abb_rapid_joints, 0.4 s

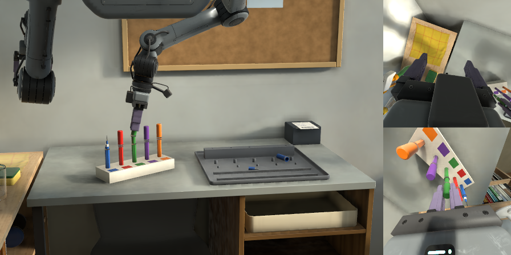R joints 67 14 -108 94 -56 -22 74, 348 27 163, 0 20 -98, -100 -1 0, 17. L joints -2 8 9 122 4 -96 -2, 466 368 326, 40 19 -90, 17 -98 -12, 94. Torso joints 697. Base. Camera -1459 81 579, 96 -13 -23, -14 -99 0
T_ROB_R: MoveAbsJ [66.5,13.7,-108.0,94.5,-55.7,-21.9,74.0], vmax, fine, tool0;
T_ROB_R: g_MoveTo 17.0;
T_ROB_L: MoveAbsJ [-2.0,8.0,8.9,122.1,3.7,-96.2,-2.1], vmax, fine, tool0;
T_ROB_L: g_MoveTo 94.0;
Set_torso [696.6];
Set_base [0.0,0.0,0.0];

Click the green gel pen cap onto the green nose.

T_ROB_R: MoveAbsJ [67.2,8.8,-108.3,91.1,-62.0,-22.1,78.3], vmax, fine, tool0;
T_ROB_R: g_MoveTo 0.0;
Set_base [0.0,0.1,0.0];
